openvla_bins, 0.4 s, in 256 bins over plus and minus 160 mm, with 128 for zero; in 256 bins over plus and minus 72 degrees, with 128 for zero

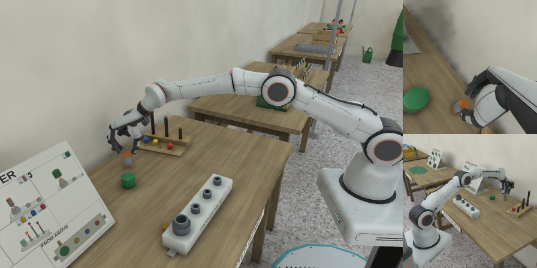R -303 60 1171, -7 82 56, -99 -14 8, 39, tips 21 36 176, 34 96 178, 9 97 178, -14 57 94, -30 56 85. Base. Camera 697, 1 -88 -48

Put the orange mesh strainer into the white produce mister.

128 139 133 128 128 128 73 128 128 128 128 128 128 128 128 128 128 128 128 128 128 128 128 128 128
